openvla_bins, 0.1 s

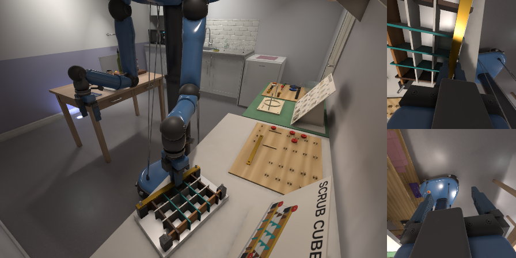R -543 -68 947, -1 85 52, -90 -24 37, 94. L -64 188 658, -1 85 52, -68 -38 62, 17. Base. Camera 1400, 1 -85 -53

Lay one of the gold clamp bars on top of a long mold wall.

128 128 128 128 128 128 255 128 128 128 128 128 128 87 128 128 128
